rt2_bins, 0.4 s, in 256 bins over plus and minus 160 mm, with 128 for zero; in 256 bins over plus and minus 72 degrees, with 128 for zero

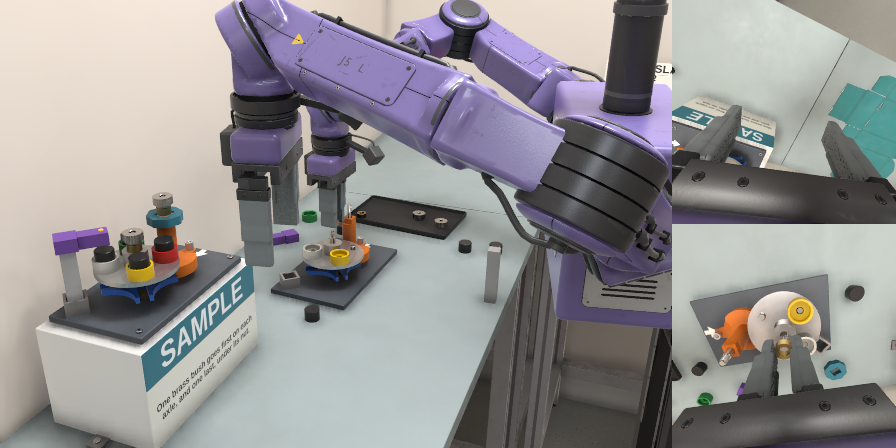R 487 -133 132, 0 0 -100, 26 97 0, 19. L 450 351 324, 0 0 -100, 0 100 0, 94. Base. Camera 239 1045 653, 18 -90 -41, -98 -20 -1

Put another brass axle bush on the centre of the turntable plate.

0 129 129 123 128 128 128 230 128 128 128 128 128 128 0 128 128 128
